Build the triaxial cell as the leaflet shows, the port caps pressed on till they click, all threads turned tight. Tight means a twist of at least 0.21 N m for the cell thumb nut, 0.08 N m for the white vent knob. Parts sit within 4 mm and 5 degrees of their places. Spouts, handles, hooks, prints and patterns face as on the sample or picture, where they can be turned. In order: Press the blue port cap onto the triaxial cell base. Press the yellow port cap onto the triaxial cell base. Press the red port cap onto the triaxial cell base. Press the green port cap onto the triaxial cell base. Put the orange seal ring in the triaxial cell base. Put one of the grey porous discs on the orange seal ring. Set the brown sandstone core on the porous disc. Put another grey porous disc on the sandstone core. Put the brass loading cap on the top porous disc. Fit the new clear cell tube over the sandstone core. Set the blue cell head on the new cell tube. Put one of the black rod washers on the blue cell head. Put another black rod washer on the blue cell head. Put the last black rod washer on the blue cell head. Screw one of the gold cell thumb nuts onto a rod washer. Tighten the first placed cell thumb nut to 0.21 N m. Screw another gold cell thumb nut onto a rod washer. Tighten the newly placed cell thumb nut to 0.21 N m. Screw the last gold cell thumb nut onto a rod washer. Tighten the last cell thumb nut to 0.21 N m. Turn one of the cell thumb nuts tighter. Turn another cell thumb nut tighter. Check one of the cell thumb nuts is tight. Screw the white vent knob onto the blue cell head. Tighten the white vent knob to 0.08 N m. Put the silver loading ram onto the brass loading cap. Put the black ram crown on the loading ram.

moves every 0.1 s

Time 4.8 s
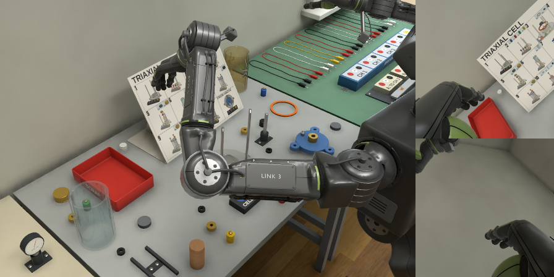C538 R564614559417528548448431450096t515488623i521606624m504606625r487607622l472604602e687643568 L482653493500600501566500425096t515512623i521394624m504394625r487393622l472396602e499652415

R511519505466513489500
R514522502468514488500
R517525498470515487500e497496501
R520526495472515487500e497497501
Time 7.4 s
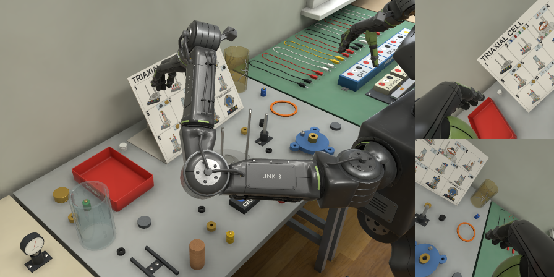C538 R608653547500600500434500575096t515488623i521606624m504606625r487607622l472604602e685635567 L482653493500600501566501425096t515512623i521394624m504394625r487393622l472396602e499652415

R501499500 B522507513
B535511520
B544514525
B547515527
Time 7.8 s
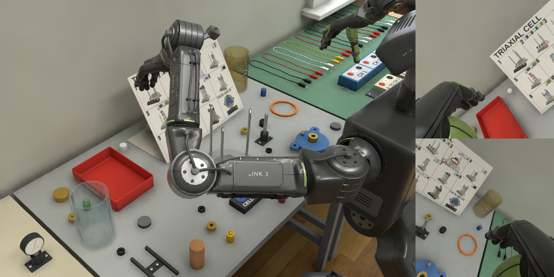C538 R592652553499600500430499571096t515488623i521606624m504606625r487607622l472604602e666635577 L469653492500600501570501429096t515512623i521394624m504394625r487393622l472396602e489652416

B544514525
B535512520
B522507513
hold
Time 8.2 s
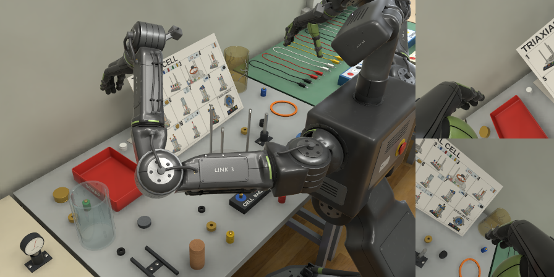C538 R569653559500600500426500567096t515488623i521606624m504606625r487607622l472604602e644635587 L450654491501600501574500433096t515512623i521394624m504394625r487393622l472396602e478652415

hold
hold
hold
hold
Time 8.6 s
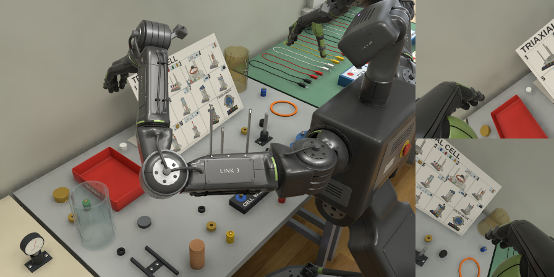C538 R572652559499600500426499567096t515488623i521606624m504606625r487607622l472604602e645635587 L453652490499600501574501433096t515512623i521394624m504394625r487393622l472396602e478652415

hold
hold
hold
hold
